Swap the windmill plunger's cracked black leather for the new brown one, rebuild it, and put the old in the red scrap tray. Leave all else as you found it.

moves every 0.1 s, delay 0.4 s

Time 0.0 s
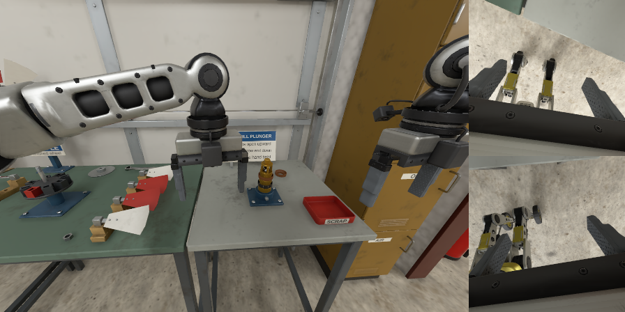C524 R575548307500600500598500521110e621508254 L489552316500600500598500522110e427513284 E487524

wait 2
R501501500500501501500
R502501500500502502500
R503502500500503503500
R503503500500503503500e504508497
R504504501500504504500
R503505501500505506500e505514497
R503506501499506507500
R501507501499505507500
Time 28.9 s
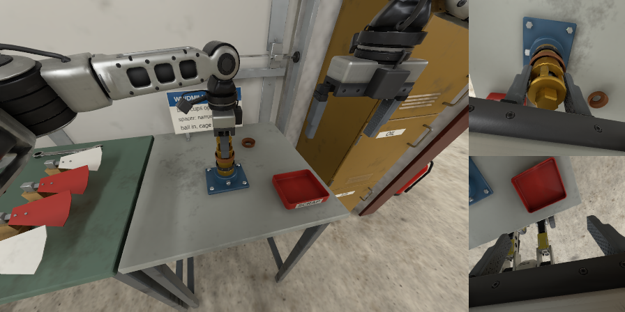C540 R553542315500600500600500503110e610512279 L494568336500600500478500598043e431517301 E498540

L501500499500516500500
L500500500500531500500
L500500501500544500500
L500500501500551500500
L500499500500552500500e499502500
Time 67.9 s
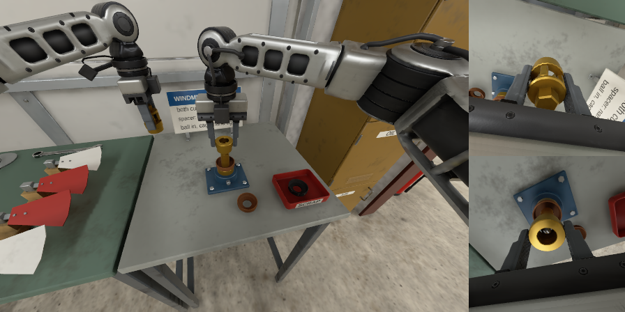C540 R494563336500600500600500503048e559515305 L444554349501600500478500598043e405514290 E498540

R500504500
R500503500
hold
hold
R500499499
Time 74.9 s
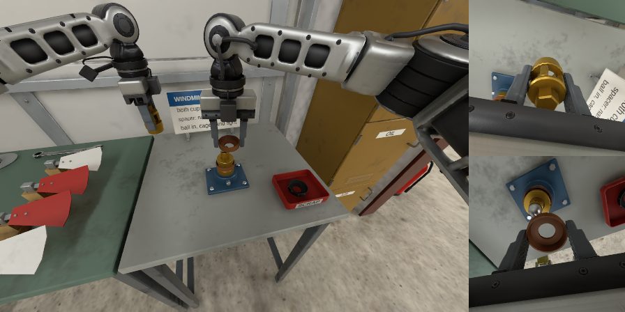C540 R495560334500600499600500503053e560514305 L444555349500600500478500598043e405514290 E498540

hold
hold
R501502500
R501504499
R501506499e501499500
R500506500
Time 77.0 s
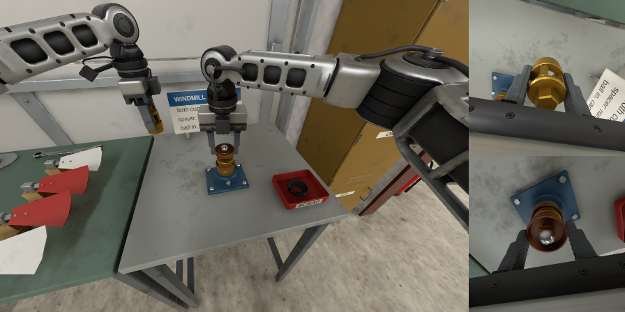C540 R494570336500600500600500503053e560518306 L444555349501600500478500598043e405514290 E498540

R501511500
R500509500
R500503500500500500517
hold
hold
hold
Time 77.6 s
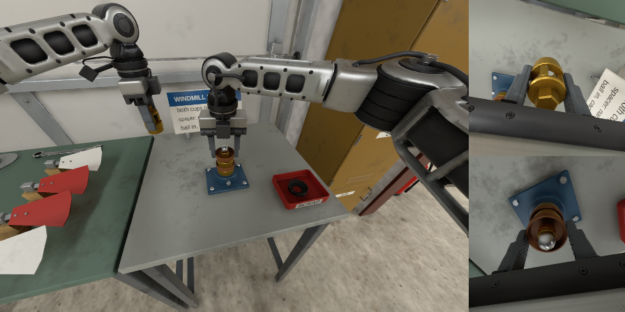C540 R494573336500600500600500503054e560519306 L444555349501600500478500598043e405514290 E498540

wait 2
R500488499
R501474499
R505462498
R511460496 L502499499
R526471491 L513499497
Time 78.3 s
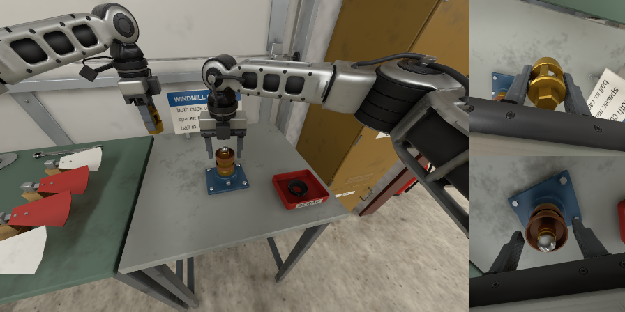C540 R494570336500600500600500503070e560519306 L444555349501600500478500598043e405514290 E498540

R540486485 L526499493
R547495483 L539499490
R547496483 L547499488
R546497483 L550499487e524493511
R547497483e544499480 L550499487
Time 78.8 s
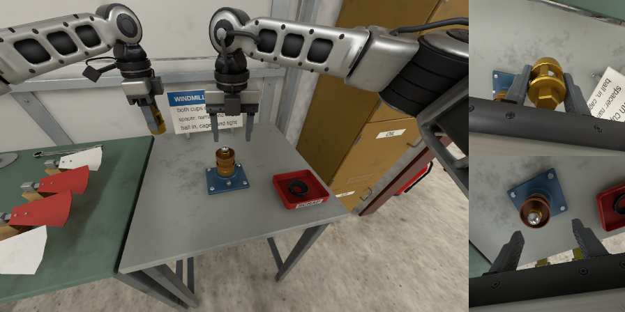C540 R504556332500600500600500503070e570512303 L449555348501600500478500598043e407514291 E498540

R547496482 L549499487
R547496482 L550499487
R546496483 L549500488
R544497485 L545501489
R534498488 L531505491
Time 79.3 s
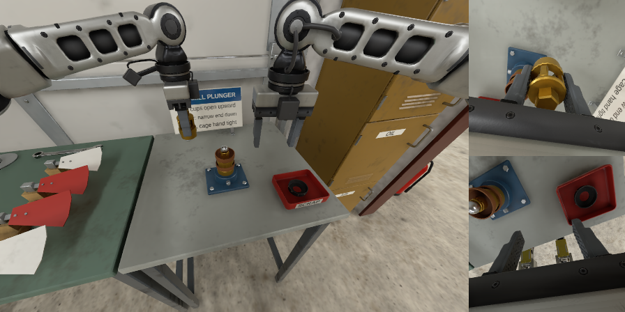C540 R531554322499600500600501503070e594512293 L477555341500600500478500598043e419512296 E498540

R523498491 L517509495
R511498495 L506507498
R504500498 L502502500
hold
R500500500
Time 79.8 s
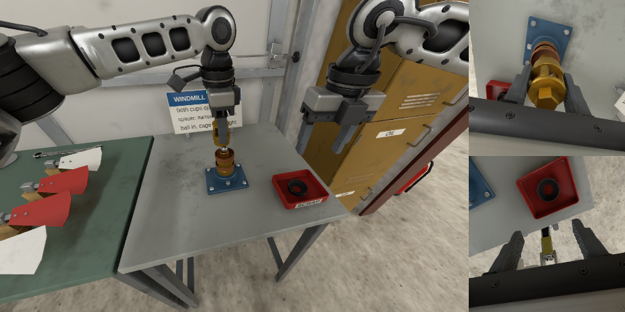C540 R549553315499600500600501503070e610515281 L494558336500600500478500598043e432513300 E498540

hold
L499501499
L498503499
L499504500
L500504500
L500504500
L500504500
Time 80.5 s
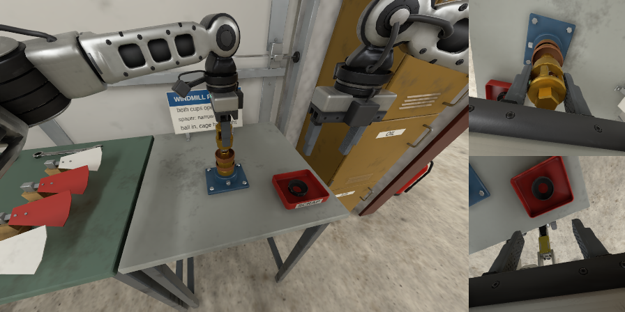C540 R550553315500600500600500503070e611516280 L494559336501600500478500598043e432513300 E498540

L500504500e500499500
L500505500e500499500
L500504500
L500504499
L500504499
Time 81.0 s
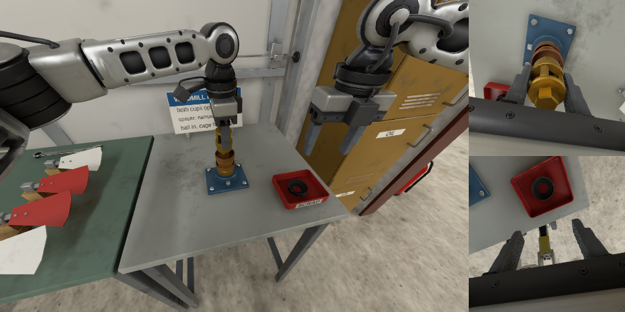C540 R550553315500600500600500503070e611515280 L494562336501600500478500598043e431514301 E498540

L500504500
L500504500
L500504500
L500504500
L500504500
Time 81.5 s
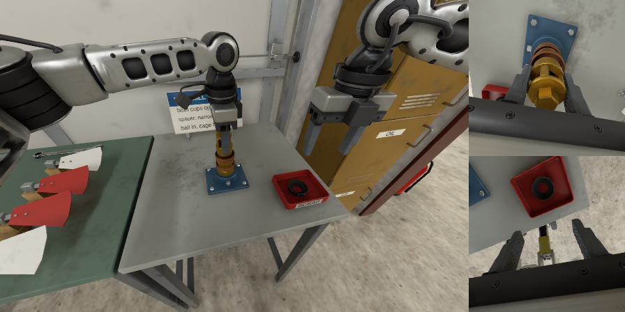C540 R550553315500600500600500503070e611516280 L494565336501600500478500598043e431516301 E498540

hold
hold
L500500500500507500500
L500500500500516500500
L500500500500532500500
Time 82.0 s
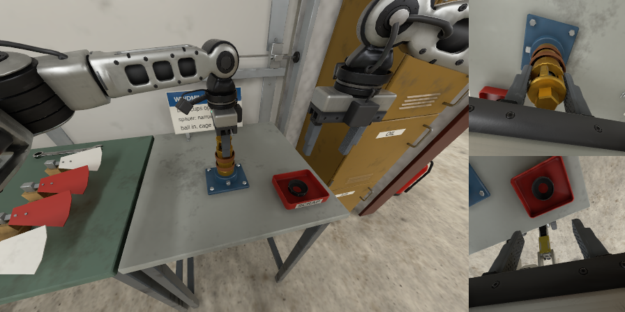C540 R550553315500600500600500503070e611516280 L494568336500600500478500598043e431517301 E498540

L500500500500547500500e500502500
L500500500500554500500
L500500499500556500500
L500500499500556500500
L500500499500556500500e499502500
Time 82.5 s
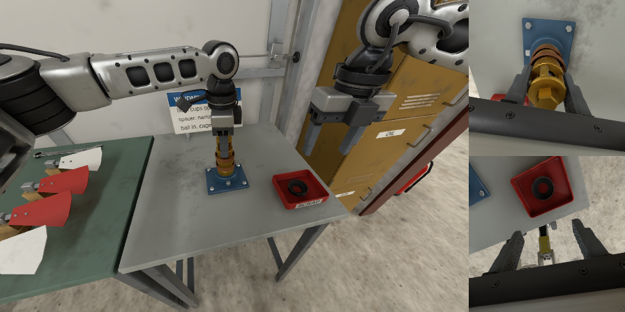C540 R550553315500600500600500503070e611516280 L494567336500600500521500598043e431518301 E498540

L500500499501556500500
L500500499501556500500
L500500499500556500500e499503500
L500500499500556500500
L499500499500556500500
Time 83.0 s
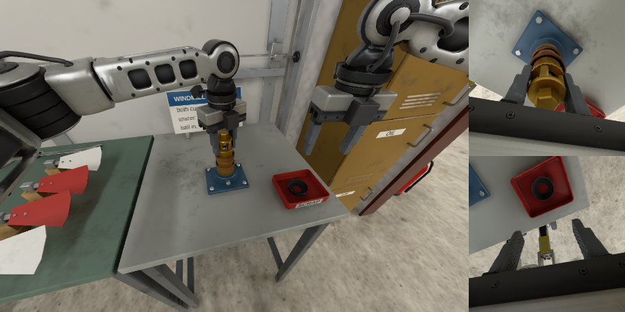C540 R550553315500600500600500503070e611515280 L494568336500600500594500533043e431520302 E498540

L499500499500556500500e499502500
L499500499500556500500
L499500499500556500500
L499500499500556500500e499502500
L499500499500556500500
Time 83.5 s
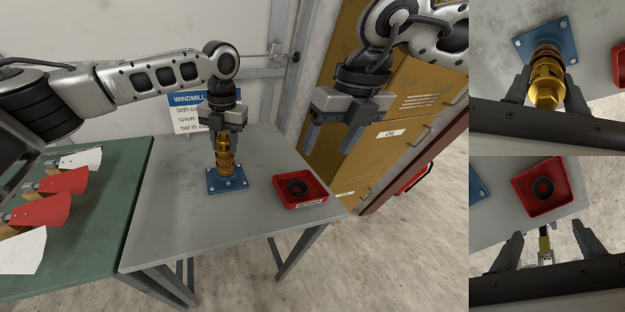C540 R550553315500600500600500503070e611516280 L494568336500600500584500445043e431521302 E498540

L499500499500556500500
L499500500500556500500e500500500
L499500500500556500500
L499500500500555500500
L499500500500555500500
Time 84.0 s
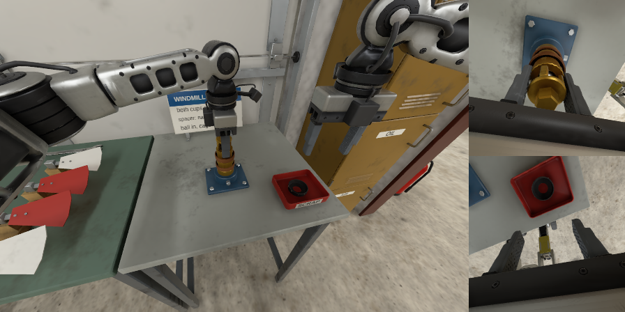C540 R550553315500600500600500503070e611515280 L494568336500600500487500401043e431523302 E498540

L499500500500556500500e499501500
L499500500500556500500
L499501500500556500500
L499501500500556500500e500500500
L499501500500556500500
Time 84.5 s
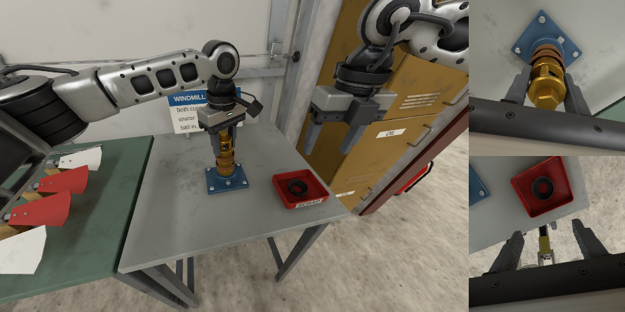C540 R550553315500600500600500503070e611515280 L494568336500600500409500458043e431524302 E498541

L499501500500556500500
L500501500500552500500
L500501500500533500500
L500501500500513500500
hold
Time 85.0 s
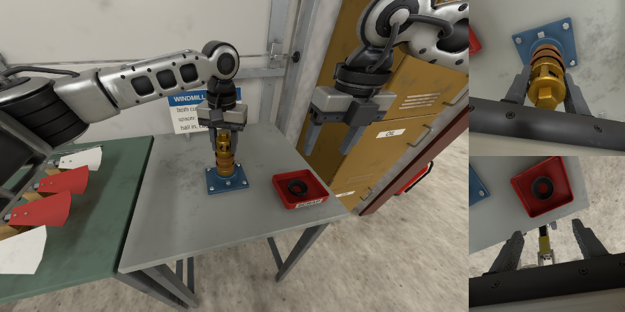C540 R550553315500600500600500503070e611515280 L494568336500600500412500547043e431524302 E498540

hold
L500499500
hold
hold
hold
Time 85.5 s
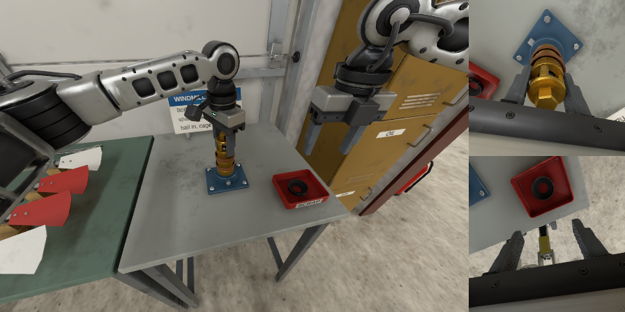C540 R550553315500600500600500503070e611515280 L494568336500600500437500578043e431525302 E498540

L500500500500493500516
L500501500500484500500
L500502500500467500500
L500501500500452500500
L500500500500445500500e498498499
L500500499500444500500
L500500500500444500500
L500500500500443500500
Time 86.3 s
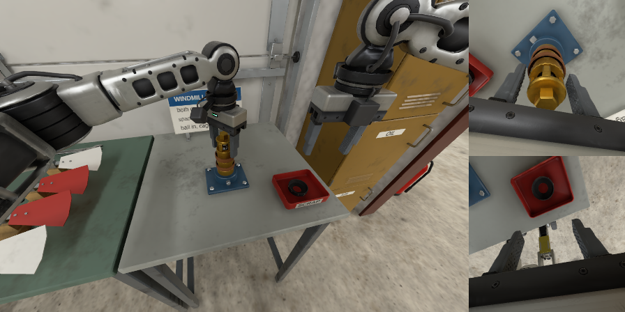C540 R550553315500600500600500503070e611515280 L494568336500600500414500552059e431526302 E498540

L500500500500443500500e500498500
L500500500500443500500
L500500500500443500500e501495500
L500501500500444500500
L500500500500444500500
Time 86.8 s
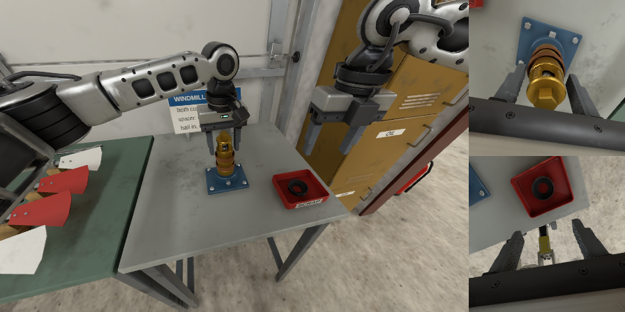C540 R550553315500600500600500503070e611515280 L494568336500600500411500453059e431525302 E498540

L500499500500443500500
L500500500500443500500e501496500
L500500500500443500500
L500500500500443500500
L500500500500444500500
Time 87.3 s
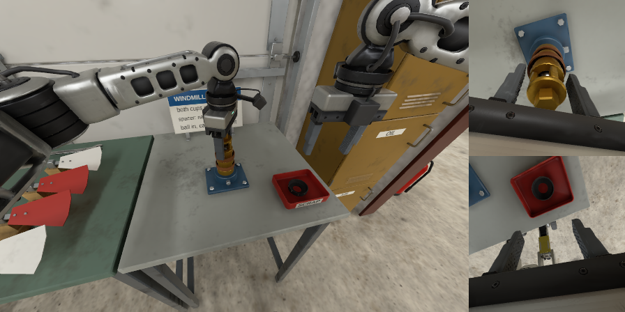C540 R550552315500600500600500503070e611515280 L494568336500600500494500400059e431524302 E498540

L500500500500444500500e500499500
L500500500500443499500
L500500500500443499500e498495499
L500501500500443500500
L500500500500443500500
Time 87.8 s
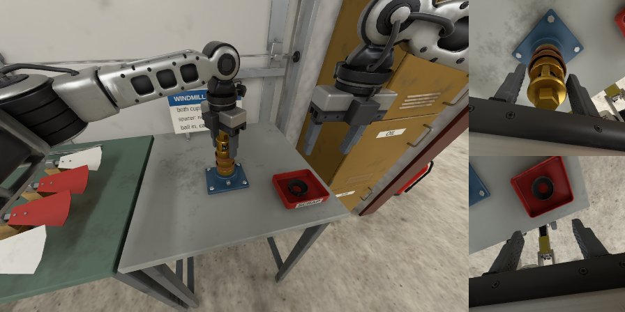C540 R550552315500600500600500503070e611515280 L494568336500600500588501453059e431523302 E498541

L500500500500444500500
L500500500500444500500
L500500500500443500500e499496499
L500500500500443500500
L500499500500447500500
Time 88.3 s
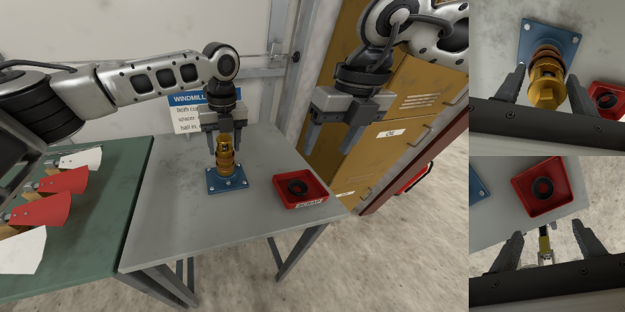C540 R550553315500600500600500503070e611515280 L494568336500600500585500552059e431522302 E498540

L501500500500466500500
hold
hold
hold
L500500500500507500475
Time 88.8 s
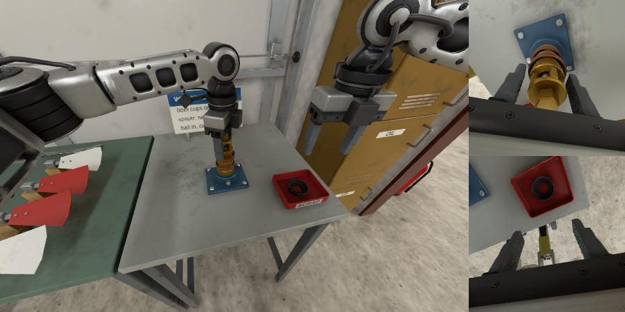C540 R550553315500600500600500503070e611515280 L494568336500600500512500599059e431521302 E498540

L500500500500516500500
L500500500500532500500e500500500
L500500500500547500500
L500500500500555500500
L500500500500557500500e500500500
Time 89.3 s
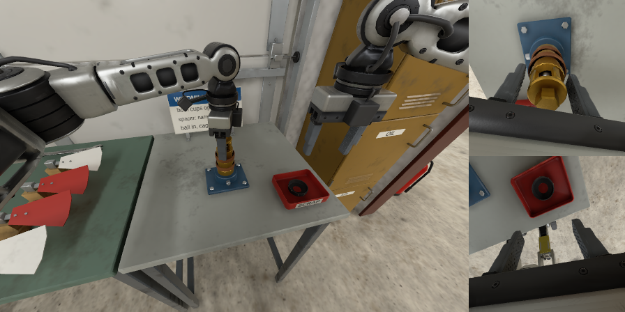C540 R550553315500600500600500503070e611515280 L494568336500600500521500598044e431521302 E498540

L500500500500557500500
L500500500500557500500
L500500500500557500500
L500500500500557500500e499502500
L500500500500557500500
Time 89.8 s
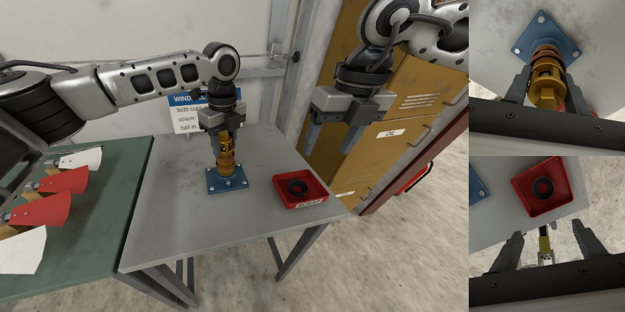C540 R550553315500600500600500503070e611515280 L494568336500600500587500549044e431521302 E498540

L500500500500557500500
L500500500500557500500e500501500
L500500500500557500500
L500500500500557500500
L500500500500556500500
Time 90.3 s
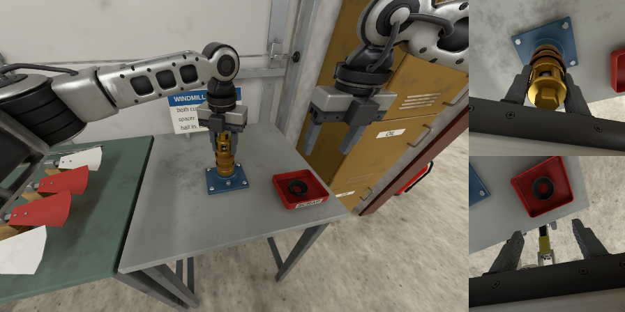C540 R550553315500600500600500503070e611515280 L494568336500600500587500450043e431524302 E498540

L500500500500556500500e500500500
L500500500500557500500
L500500500500557500500
L500500500500557500500
L500500500500557500500e501498500
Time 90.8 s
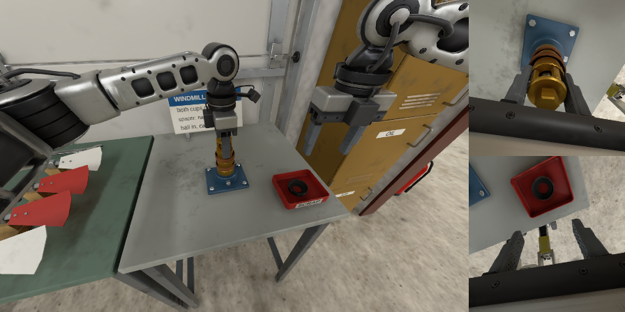C540 R550553315500600500600500503070e611515280 L494569336500600500492500400043e431524302 E498540

L500500500500557500500
L500500499500557500500
L500500499500557500500
L500500499500557500500
L500500499500557500500e500499500
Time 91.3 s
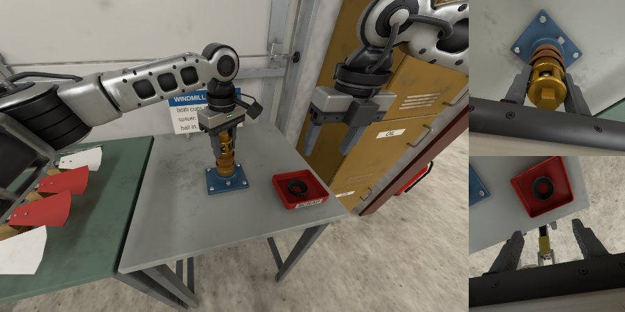C540 R550553315500600500600500503070e611515280 L494568336500600500415500448043e431524302 E498540

L500500500500556500500
L500500499500553500500
L500500500500534500500
L500500499500513500500
hold
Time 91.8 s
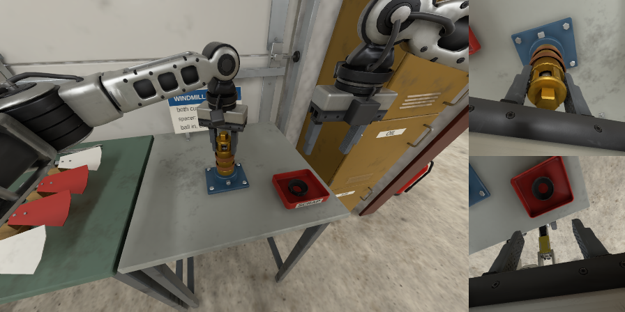C540 R550553315500600500600500503070e611515280 L494569336500600500412500547043e432525302 E498540

hold
L500500500500493500516
L500500500500484500500
L500500500500467500500e498497499
L500500500500452500500
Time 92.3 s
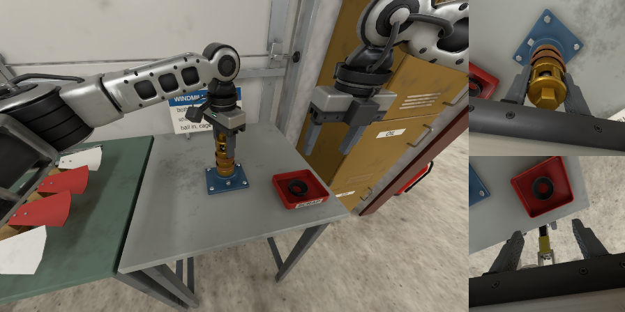C540 R550553315500600500600500503070e611515280 L494569336500600500437500578043e432526302 E498540

L500500500500445500500
L500500500500444500500
L500500500500443500500e498497499
L500500500500443500500
L500499500500443500500
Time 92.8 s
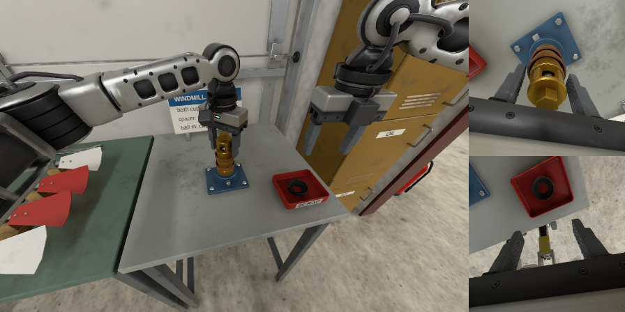C540 R550553315500600500600500503070e611515280 L494569336500600500403500524059e432526302 E498540

L500500500500444500500
L500500500500444500500e498497499
L500500500500443500500
L500499500500443500500
L500500500500443500500
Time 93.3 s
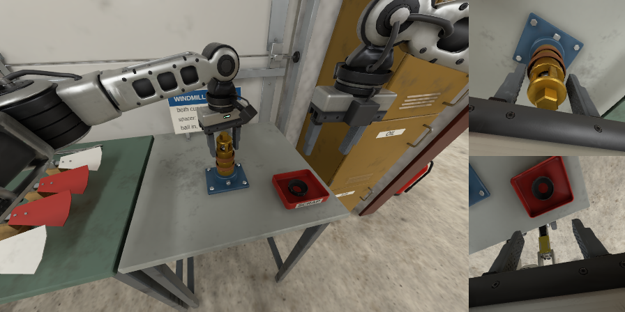C540 R550553315500600500600500503070e611515280 L494568336500600500423500436059e431525302 E498540

L500500500500444500500e500498500
L500500500499444500500
L500499500500443500500
L500500500500443500500e499496499
L500500500500443500500
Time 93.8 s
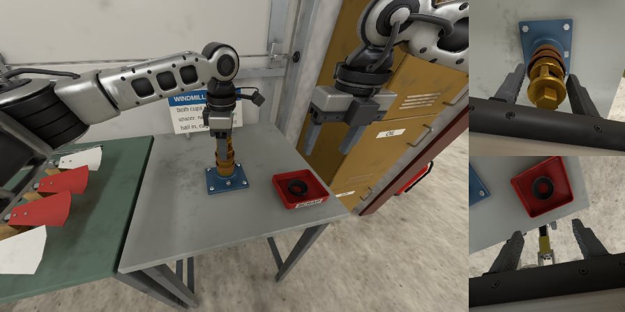C540 R550553315500600500600500503070e611515280 L494569336500600500525500403059e431524302 E498541

L500500500500443500500
L500500500500444500500
L500500500500444500500e499496499
L500500500500443499500
L500499500500443499500
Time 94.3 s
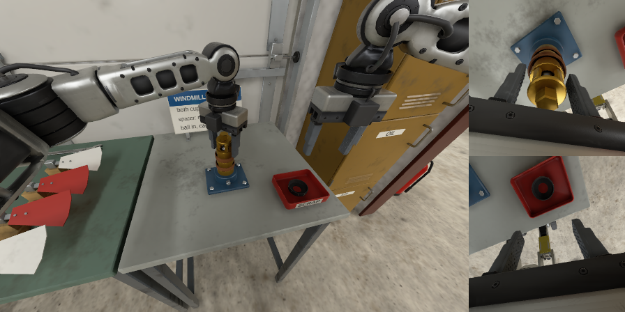C540 R550553315500600500600500503070e611515280 L494568336500600500593500463059e431523302 E498540

L500500500499443500500
L500500500499443500500e501497500
L500500500500444500500
L499499500501447500500
L500500500500466500500
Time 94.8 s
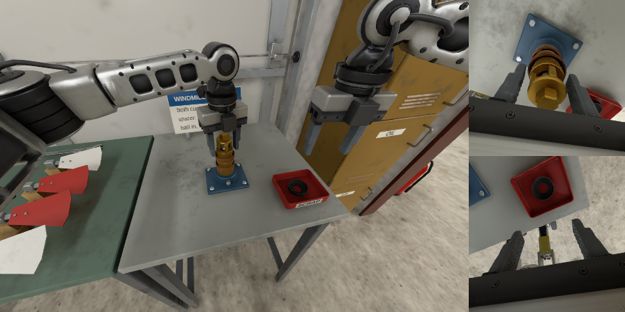C540 R550553315500600500600500503070e611515280 L494568336500600500580500561059e431522302 E498540

L500500500500487500500
hold
hold
L500500500500507500475
L500500500500516500500e501497500
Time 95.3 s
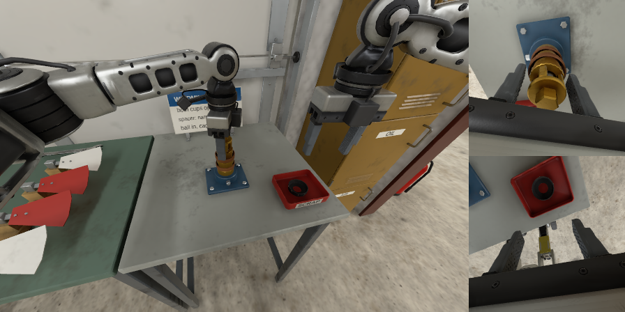C540 R550553315500600500600500503070e611515280 L494568336500600500510500599059e431521302 E498540

L500500500500533500500
L500500500500548500500
L500500500500555500500
L500500500500557500500e500501500
L500500499500557500500
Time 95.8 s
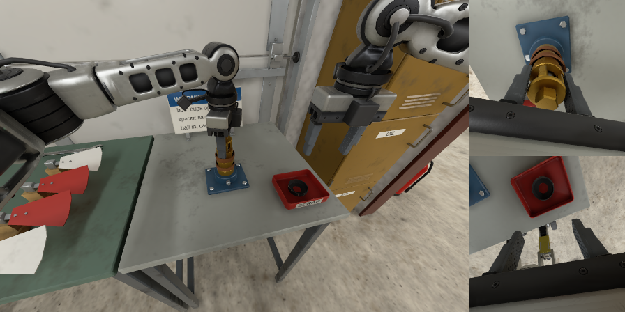C540 R550553315500600500600500503070e611515280 L494568336500600500534500594044e431521302 E498540

L500500499500557500500
L500500499500557500500
L500500499500557500500e500500500
L500500499500556500500
L500500499500556500500
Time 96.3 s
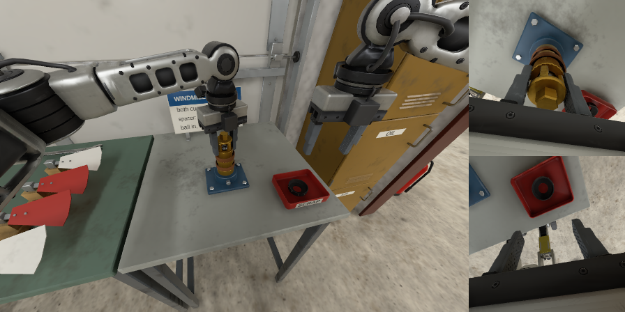C540 R550552315500600500600500503070e611515280 L494568336500600500598500520043e431522302 E498540

L500500499500557500500
L500500499500557500500e500501500
L499500499500557500500
L499500499500557500500
L499500500500557500500
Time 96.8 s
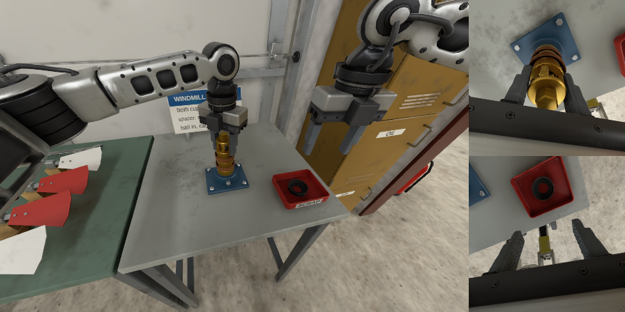C540 R550553315500600500600500503070e611515280 L494568336500600500568500426043e431524302 E498540

L499500500500557500500e500499500
L499500500500557500500
L499500500500557500500
L499500500500556500500
L499500500500556500500e500499500
